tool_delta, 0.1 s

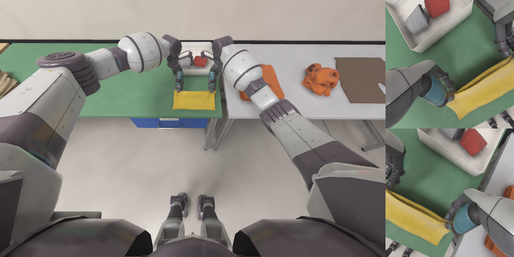R 126 644 610, -2 76 -65, 3 65 76, 0, tips 24 50 152, 32 70 155, 6 66 153. L -90 643 614, -2 76 -65, -3 -65 -76, 0, tips 23 -50 152, 34 -69 154, 5 -68 153. Base. Head 0 63. Camera 1515, 0 89 45, 100 0 0

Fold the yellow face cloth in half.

R500514498503500500500t502530486i497478490m501492496 L499486498497500500500t503469486i496519491m501508496
